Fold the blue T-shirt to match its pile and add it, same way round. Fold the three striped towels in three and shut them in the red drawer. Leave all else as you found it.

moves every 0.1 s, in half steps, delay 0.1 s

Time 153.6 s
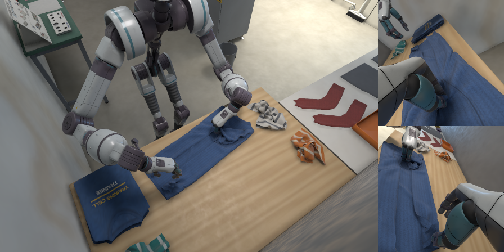C555 R474754359500600500600500508051t521522653i530593655m506593655e363735415 L544782440500600500577500563000t518456655i526438654m506439655e560773553

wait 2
L500494502
L502486502
L506478501
L508472503
L510466503e507496489
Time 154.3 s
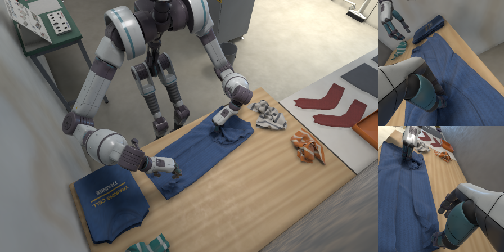C555 R474754359500600500600500508051t521522653i530593655m506593655e363735415 L545779440500600500577500563000t518456655i526438654m506439655e561772553

L511464505
L513462505502498500500
L514462505502496500500
L516464505500496500500e534482499
L517464506500494500500e547472510
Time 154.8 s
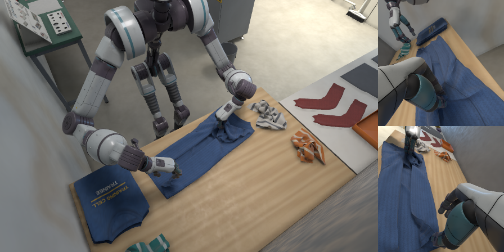C555 R474754359500600500600500508051t521522653i530593655m506593655e363735415 L548769441500600500576500565000t518456655i526438654m506439655e564770550

L519464506500494502500e541476506
L519466506500494502500
L518472504500494500500
L518470502500494500500
L514478505500496500500
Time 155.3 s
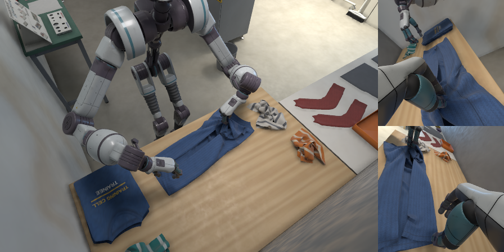C555 R474754359500600500600500508051t521522653i530593655m506593655e363735415 L553760442500600500572500569000t518456655i526438654m506439655e573766551

L511486505
L504492502500498500500
hold
hold
L500500500
hold
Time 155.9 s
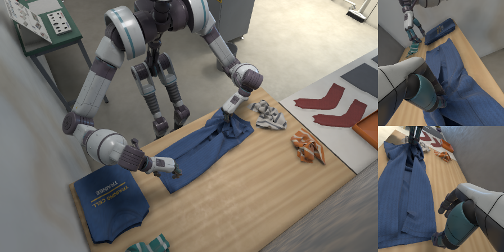C555 R474754359500600500600500508051t521522653i530593655m506593655e363735415 L554757443500600500571500570000t518456655i526438654m506439655e574764550

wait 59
L498504498
L494510499500502500500
L490516497
L486520497500502500500
L484524495500504500500
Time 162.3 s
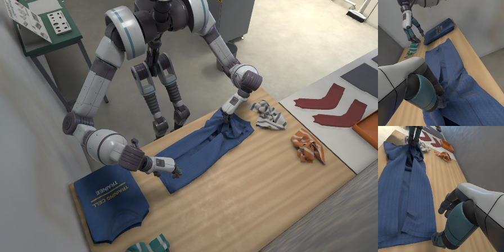C555 R474754359500600500600500508051t521522653i530593655m506593655e363735415 L553759443500600500572500570000t518456655i526438654m506439655e573765551

L484526495
L484528495500504500500
L484530495
L484530495500502500500
L484530495500504500500e482512504
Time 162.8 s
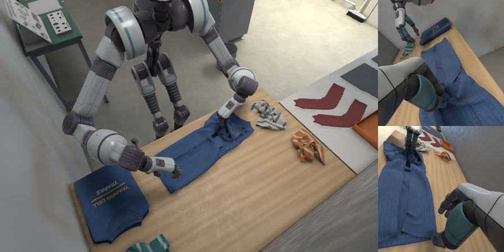C555 R474754359500600500600500508051t521522653i530593655m506593655e363735415 L549766441500600500574500567000t518456655i526438654m506439655e571767552

L486530495
L485530493500502500500
L486528495498502500500
L486530495498504500500
L488530497
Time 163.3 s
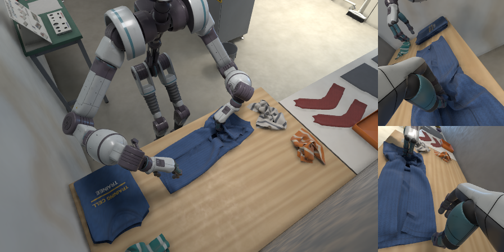C555 R474754359500600500600500508051t521522653i530593655m506593655e363735415 L545774440500600500576500565000t518456655i526438654m506439655e567769553

L490526497500502500500
L494520497
L496512496500502500500
L498506498
hold
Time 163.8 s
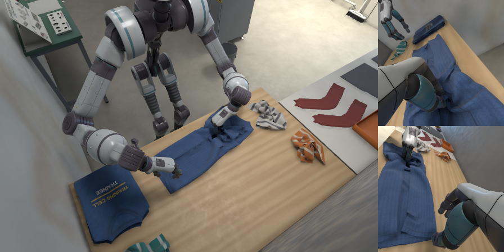C555 R474754359500600500600500508051t521522653i530593655m506593655e363735415 L543780439500600500577500564000t518456655i526438654m506439655e565770554

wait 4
Lt506470489i502512495m500506496
Lt504492496i503495500m499488500
Lt503517499i503476502m500468503
Lt503527500i502468500m501468502
Lt501531500i501468500m501480499
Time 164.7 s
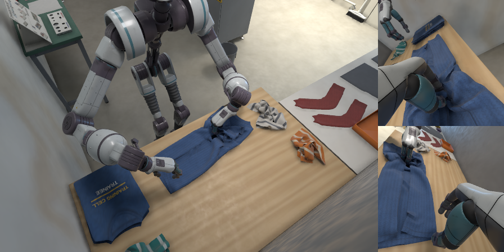C555 R474754359500600500600500508051t521522653i530593655m506593655e363735415 L542780439500600500577500564006t520455653i529430655m505426656e565770554

Lt500516499i501484498m500489497
Lm500495498
hold
hold
hold
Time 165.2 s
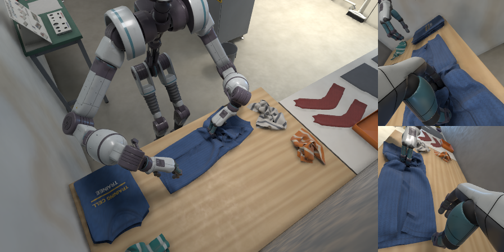C555 R474754359500600500600500508051t521522653i530593655m506593655e363735415 L542781439500600500577500564061t521483653i530401654m506402654e565770554

Lt500499501
hold
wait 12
L500496500
L500486500
L500474502
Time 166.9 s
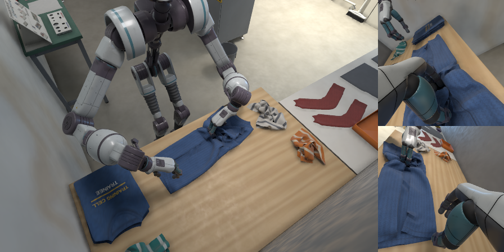C555 R474754359500600500600500508051t521522653i530593655m506593655e363735415 L542780439500600500577500564060t521482654i530401654m506402654e565770554

L502462502e505496486
L506454503500494500500
L513450507500484500500
L519450512502478500500
L525452514500478500500
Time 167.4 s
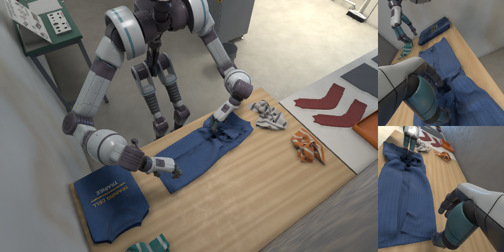C555 R474754359500600500600500508051t521522653i530593655m506593655e363735415 L544769440500600500572500569060t521482654i530401654m506402654e567769552

L532454515500480500500
L536458517500480500500e511494507
L538460519500480500500e509494507
L538466521500480500500
L542468522500480500500
